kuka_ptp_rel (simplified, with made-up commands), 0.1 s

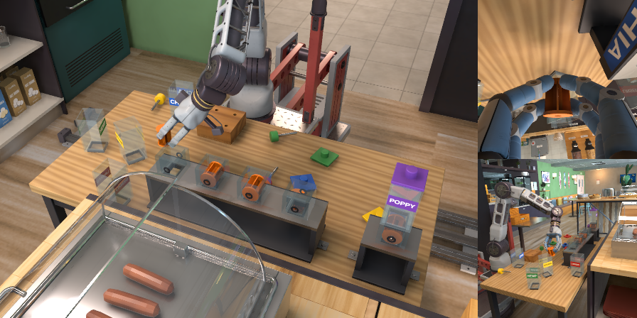R joints -22 12 111 -41 67 35, 795 31 103, 19 -58 -79, 98 16 12, 6, tips 18 -11 144, 18 11 144, -18 18 146, -18 -18 146. Torso joints 165. Base. Camera 1538 699 865, -65 -40 -65, -52 86 -1

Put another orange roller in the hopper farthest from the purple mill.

PTP_REL {A1 0.46, A2 -1.20, A3 -0.01, A4 0.91, A5 -0.84, A6 2.15}
GRIP(0.0)
SET_thumb({thumb_x 0.0, thumb_y 3.4, thumb_z -2.3})
SET_index({index_x 0.0, index_y -4.0, index_z -3.6})
SET_middle({middle_x 0.0, middle_y -4.6, middle_z -4.5})
SET_ring({ring_x 0.0, ring_y 5.0, ring_z -4.5})
